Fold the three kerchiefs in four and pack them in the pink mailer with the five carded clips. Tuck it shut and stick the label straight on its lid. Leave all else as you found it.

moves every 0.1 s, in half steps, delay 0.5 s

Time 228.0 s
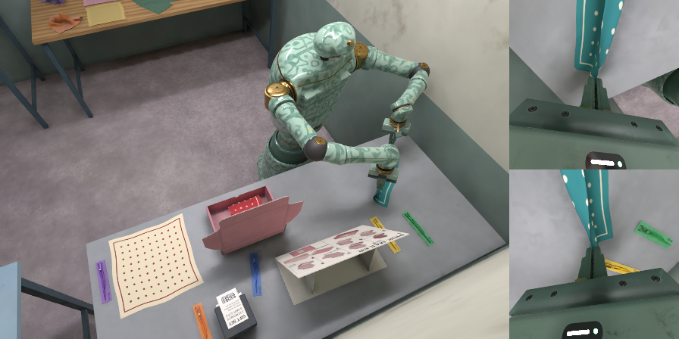C556 R639786415519598491588479458002e558720418 L670786480519598491412521542002e699734545

R478524509 L477524512499500498500
R478524509500500496500 L477524512498500496500
R479524511 L479524511
R479522511499500498500 L479524511499500498500
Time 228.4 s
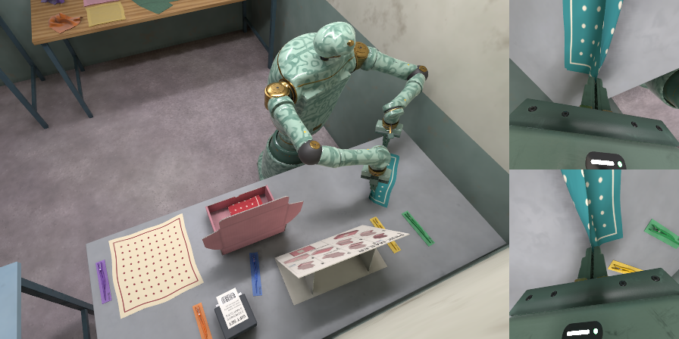C556 R635791417520597490588478458002e555722416 L666791481520597490412522542002e698736544

R479522511499500498500 L479522511499498498500
R480522508498500496500 L480520510498498496500
R480520508 L481520507
R484516508 L481516507
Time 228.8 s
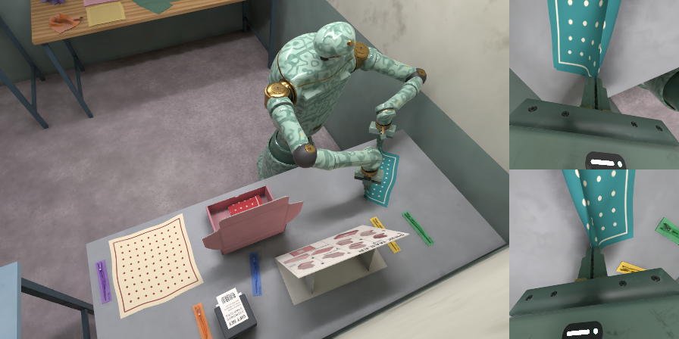C556 R630796419522597490587475458002e550725415 L661796484522597489413524542002e697739543

R484514508499500498500 L484514508499500498500
R486512507 L487512509
R488510506 L488510506
R493506504 L493506504
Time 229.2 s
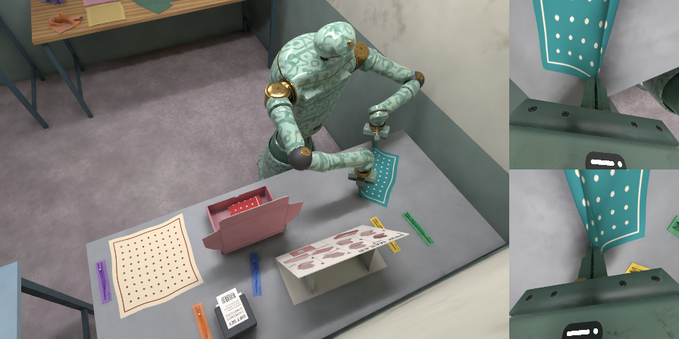C556 R626802422524596489587473458002e545728413 L656802486524596489413527541002e696743541

hold
hold
hold
R498498501500500500513 L498498501500500500513
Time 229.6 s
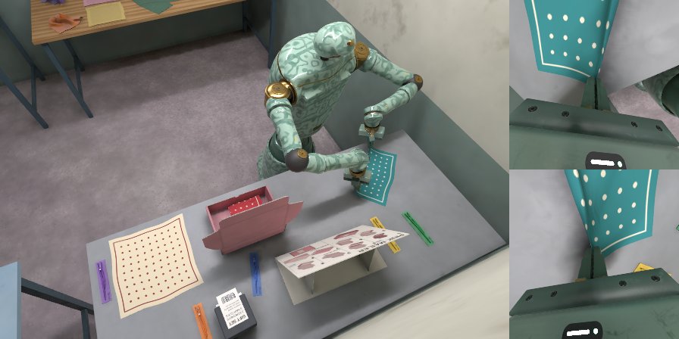C556 R623804423525596488587472458002e543729413 L653804488525596488413528541002e695745540

R496498502500500500528 L496498502500500500528
R496496500 L495496503
R494494501500500500507 L495494503500500500506
R495482503503500505500 L495482503502500504500
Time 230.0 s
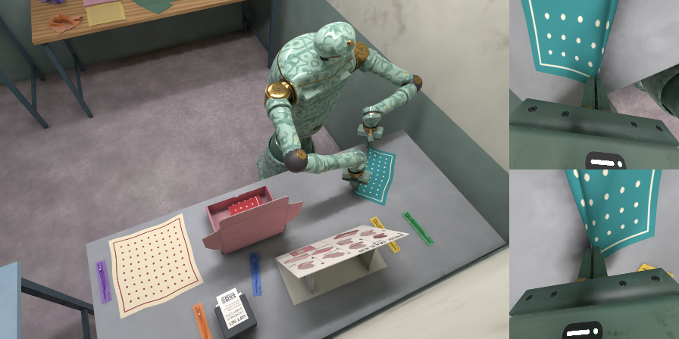C556 R622805424525596488587472458002e542730413 L652805488525596488413528541002e695746539

R493468504503500510506 L493468504505500509507
R493454504504498512500 L491454505506500512500
R491450505506500511504 L493448504506502512504
R493454504507510510500 L496454500506510511500
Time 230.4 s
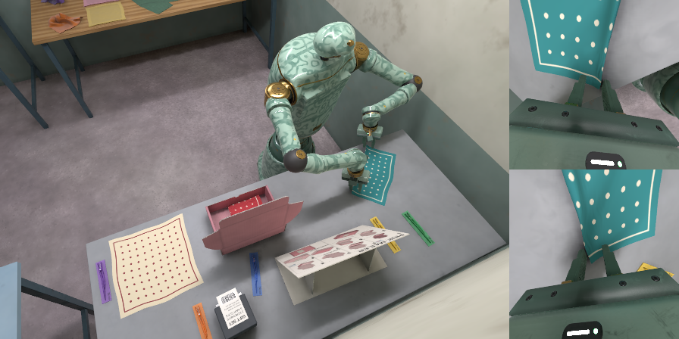C556 R621804424525596488587472458037e542729413 L652804488525596488413528541036e695745539

R497462506508520507503 L502464495505520509500
R500468509508526507500 L511470487503526510500
R504472512507530505500 L519470479503530510505e505500518
R507472514509530504500 L529472469504532507500
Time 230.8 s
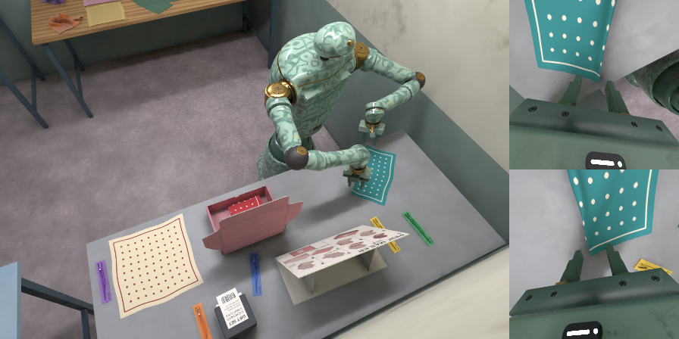C556 R620796425519598491588480458047e543723413 L650796489518598492412519543047e696739539

R510474515509530504505 L537474463504532507500
R511476517509532504500 L546476454502532508500
R515478519508532503500 L554480447502532508505
R517482520508532503500 L561482439502532508500
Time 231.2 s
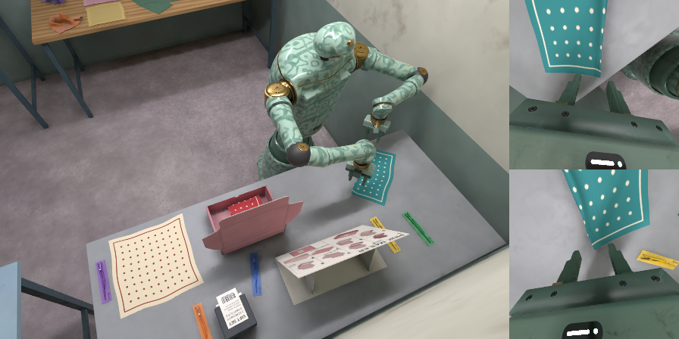C556 R619789426513599494580486442050e545719413 L652789487509599492419512558052e698736542

R520484521509530504505 L567484434502532508503
R522488525509530504500 L576488429502532508500
R522492525506528503500 L574492430504530507500
R514496518504518503500 L549496455502518504500
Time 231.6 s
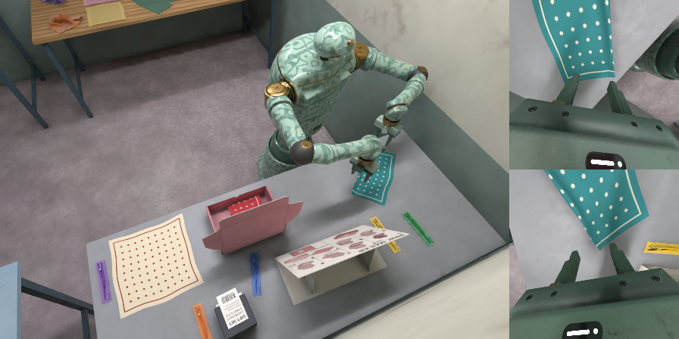C556 R621784429509600498568492427055e547718414 L660784479503600493432507573057e698736543

R505498506503508501500 L518498482
R499500503
R498500501
hold
